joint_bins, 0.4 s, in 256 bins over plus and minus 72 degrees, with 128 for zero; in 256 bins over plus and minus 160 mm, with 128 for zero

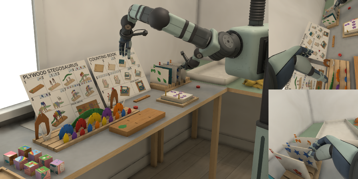R joints 84 12 53 47 32 42 45, 762 -229 129, 84 21 -50, 24 -97 1, 0, tips 13 34 104, 19 44 105, 5 44 105, -8 34 52. L joints 148 61 36 92 50 -22 -79, 530 372 325, 0 0 -100, -91 41 1, 81, tips 13 10 103, 18 -89 104, 3 -89 105, -11 -90 102. Torso joints 748. Base. Camera -914 1408 694, 76 -57 -30, -60 -80 0

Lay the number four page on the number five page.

136 132 131 138 135 129 129 0 128 128 128 128 127 128 128 127 128 128 128 126 128 128 128 128 128 128 128 255 128 128 128 128 128 128 128 128 128 128 128 128 128 128 128 128
